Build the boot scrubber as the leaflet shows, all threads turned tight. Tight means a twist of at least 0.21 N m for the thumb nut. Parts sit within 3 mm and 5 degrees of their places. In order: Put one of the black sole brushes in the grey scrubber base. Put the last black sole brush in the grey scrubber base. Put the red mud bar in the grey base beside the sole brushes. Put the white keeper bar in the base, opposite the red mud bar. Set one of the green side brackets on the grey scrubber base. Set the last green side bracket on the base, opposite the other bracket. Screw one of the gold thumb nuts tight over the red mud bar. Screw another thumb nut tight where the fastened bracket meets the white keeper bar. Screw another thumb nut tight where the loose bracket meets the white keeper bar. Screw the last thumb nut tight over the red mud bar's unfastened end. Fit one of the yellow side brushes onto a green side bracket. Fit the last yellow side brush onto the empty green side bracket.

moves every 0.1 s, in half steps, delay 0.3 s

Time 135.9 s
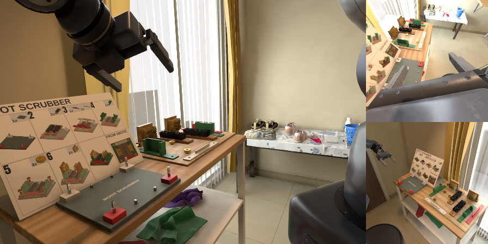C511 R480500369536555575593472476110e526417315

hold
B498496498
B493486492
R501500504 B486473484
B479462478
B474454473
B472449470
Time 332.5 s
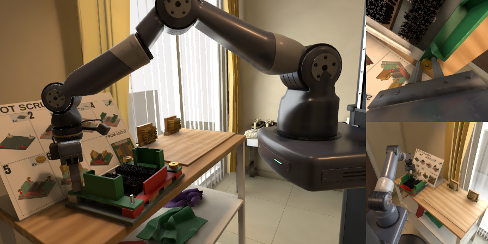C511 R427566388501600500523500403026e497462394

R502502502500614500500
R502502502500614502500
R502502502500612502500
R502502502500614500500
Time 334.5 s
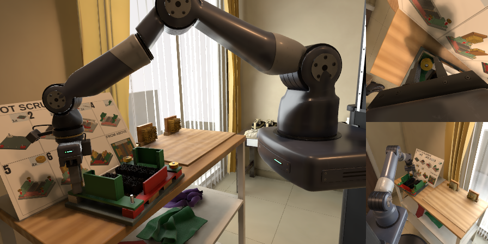C511 R428567388501600501465499594036e497462394

R500498500500408502500
R502496500500392500500
R502498500500390500500
R502498502500390500500
R502498502502388500500
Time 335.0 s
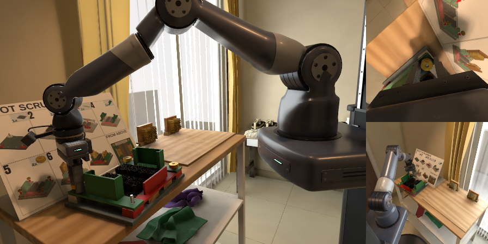C511 R427567388500600501428499569036e498462394

R502498500500388500500
R502498500500388500500
R502500502500388500500
R502498500500388500500
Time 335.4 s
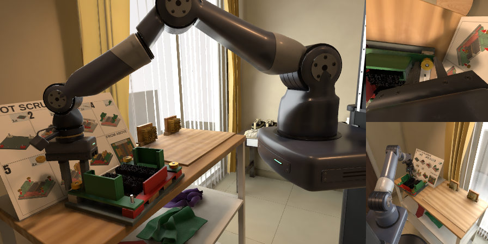C511 R428567388500600500401500483036e498461394

R502498500500390500500
R502498500500386500500
R502498502500388500500
R502498502500386500500
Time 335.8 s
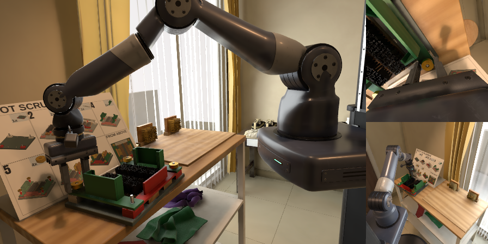C511 R428567388500600500438500422036e498462394

R502498500502388500500
R502500500502390500500
R502500500500386500500
R502498502500388500500
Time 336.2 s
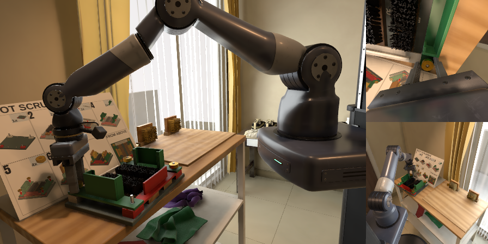C511 R428567388501600500517499401036e497462394

R502498500500390500500
R502498500500390500500
R502498500500390500500
R502498502500386500500
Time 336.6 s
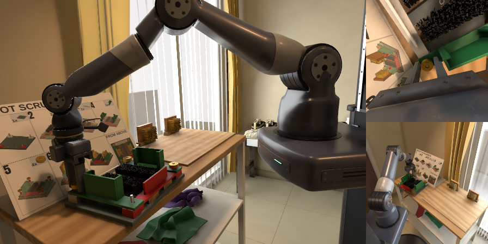C511 R428567388501600500590499456036e497462394

R502498500500388500500
R502500500500388500500
R502500500500386500500
R502498502500394500500
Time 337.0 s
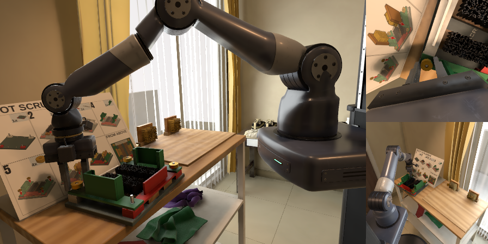C511 R428567388501600501593499537036e497462394

R502498502500436500500
R502498500500476502500
hold
R500498500500500500464
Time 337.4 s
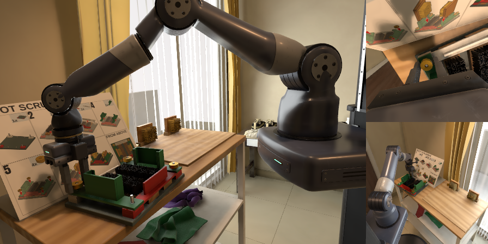C511 R428567388501600501548499588036e497462394

R500498502
hold
hold
R504498503500508500500
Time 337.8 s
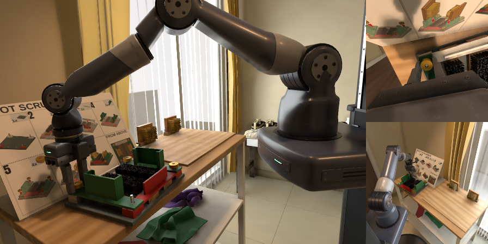C511 R427567388501600501546499589027e497462394

R504498503500548500500
R504498503500590500500
R504498503500610500500
R504498503500610500500
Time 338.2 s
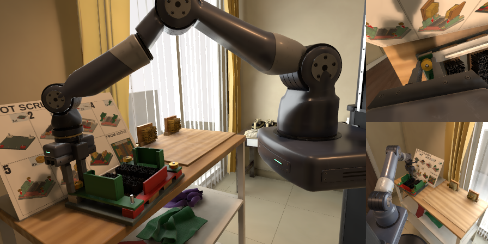C511 R427567388501600501551499586026e497462394

R504498503500614500500
R504498503500614500500
R504498503500614500500
R504498503500614500500
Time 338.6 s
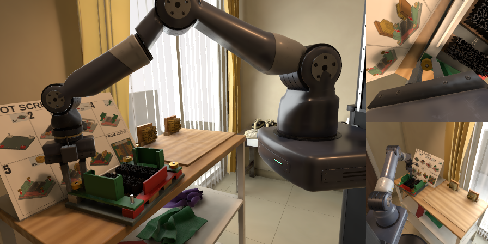C511 R427567388501600501597499525026e497462394

R504498503500616500500
R504498503500614500500
R504498503500612500500
R504498503500614500500
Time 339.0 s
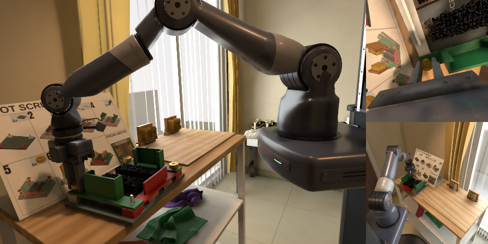C511 R427567388501600500576499435026e497462394

R504498503500612500500
R504498503500614502500
R504498503500614502500
R504498503500614500500
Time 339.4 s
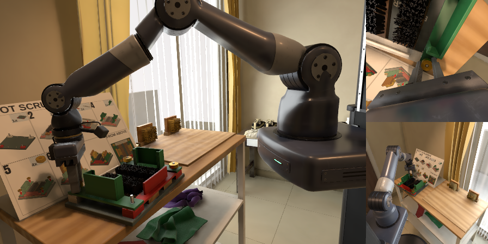C511 R427567388501600500514500401026e497462394

R504498503498612500500
R504498503498612500500
R504498503500614500500
R504498503500612502500
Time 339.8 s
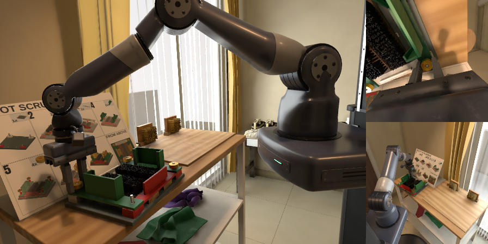C511 R427567388500600500429500430026e497462394

R502498502500614502500
R502498502500614502500
R502498502500614502500
R502498502500612502500
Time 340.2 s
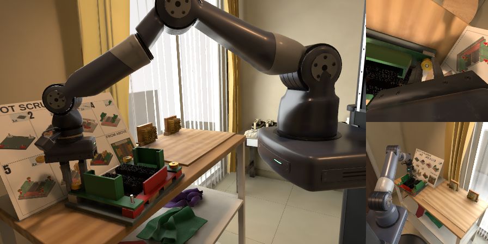C511 R427567388500600501400500496026e497462394

R502498502500612502500
R502498502500604502510
R502498502500568500500
R502498502500530500500
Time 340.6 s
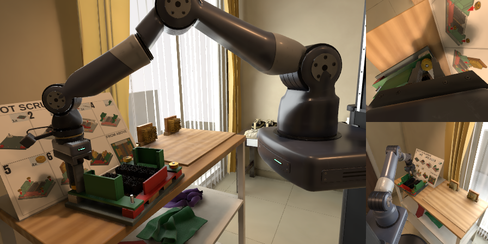C511 R427567388500600501438500578026e497462394

hold
hold
R502498500
hold
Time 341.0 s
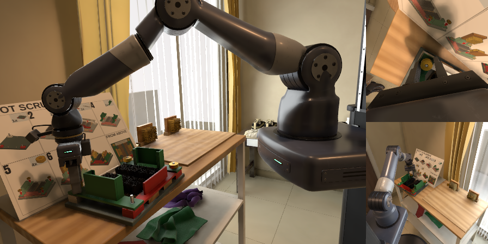C511 R427567388501600501465499594036e497462394

hold
R502498500500454502500
R502498500500406500500
R502498500500390500500
R500500500500388500500
R500498502500388500500
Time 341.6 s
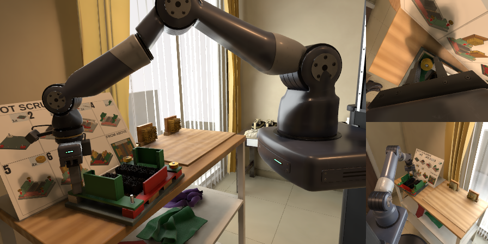C511 R428567388500600501453499588036e498462394

R502498502500390500500
R502498500500388500500
R502498500500388500500
R502498500500388500500
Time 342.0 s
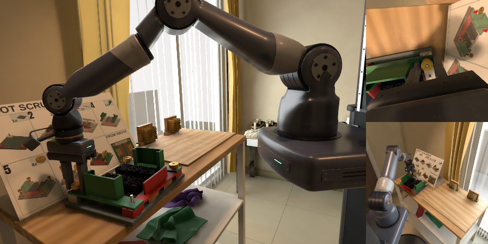C511 R427567388500600501401500514036e497462394

R502498502500388500500
R502498500500388500500
R502498500500388500500
R502498500500388500500
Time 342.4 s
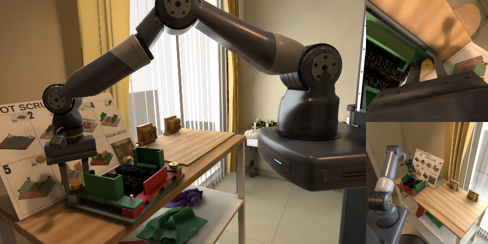C511 R427567388500600500423500436036e497462394

R502498502500390500500
R502500502500390500500
R502500500500388500500
R502498500500388500500
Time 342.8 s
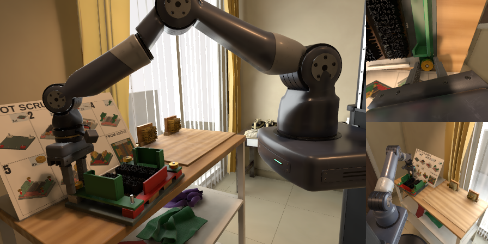C511 R427567388501600500486500401036e497462394

R502498500500388500500
R502498502500388500500
R502498502502390500500
R502498500502388500500
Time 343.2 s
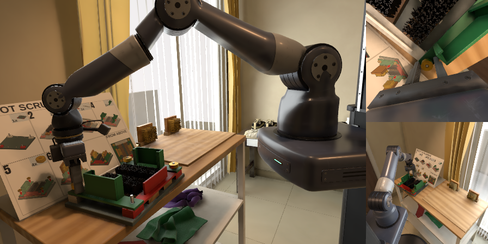C511 R427567388501600500564499423036e497462394

R502498500500386500500
R502498500500388500500
R502500502500388500500
R502498500500388500500
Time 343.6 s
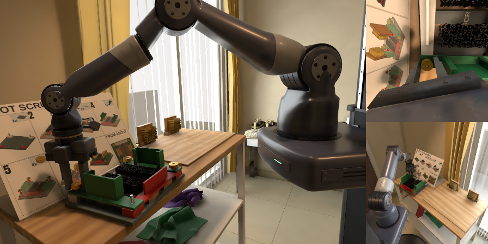C511 R427567388501600501600499496036e497462394

R502498502500396500500
R502498500500434500500
R502498500500476500500
hold
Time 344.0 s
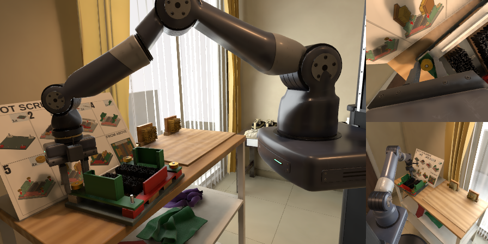C511 R427567388501600501562498578036e497462394

R502498502500500500464
hold
hold
hold
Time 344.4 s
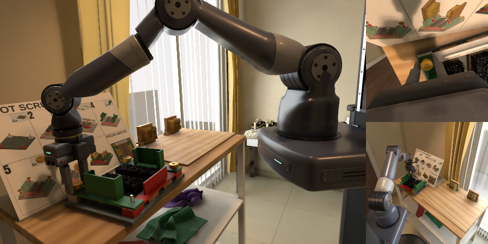C511 R427567388501600501546498589036e497462394

R504500503500508500500
R504500503500546500500
R504500503500588500500
R504500503500610500500
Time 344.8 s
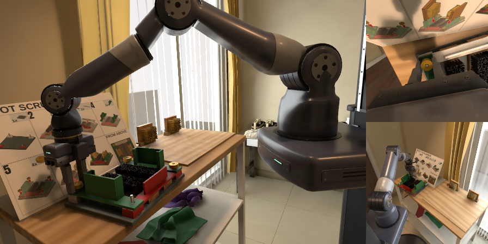C511 R427567388501600501546498589027e497462394

R504500503500614500500
R504500503500614500500
R504500503500612502500
R504500503500612502500
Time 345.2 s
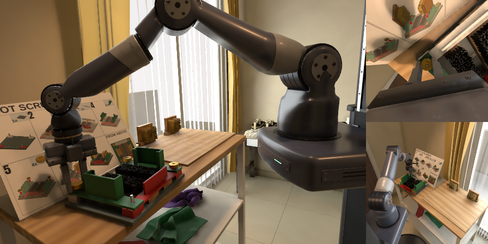C511 R427567388501600501585498553027e497462394

R504498503500612500500
R504498503498614500500
R504498503498614500500
R504498503500612500500
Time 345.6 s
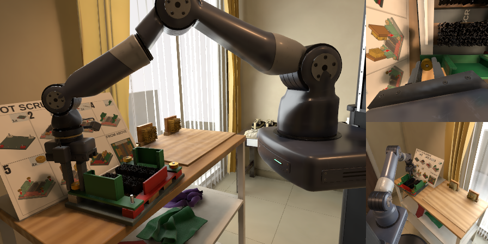C511 R427567388501600500593499463027e497462394

R504498503500614500500
R504498503498612500500
R502500502498614500500
R502500502498614500500
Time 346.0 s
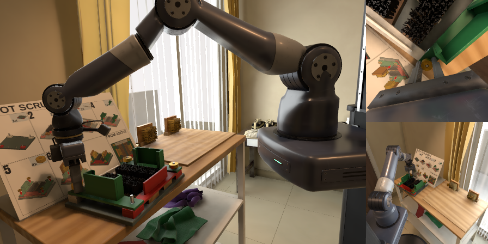C511 R427567388500600500544500410027e497462394

R502500502498612500500
R502500502500614500500
R502498502500612500500
R502498502500612500500
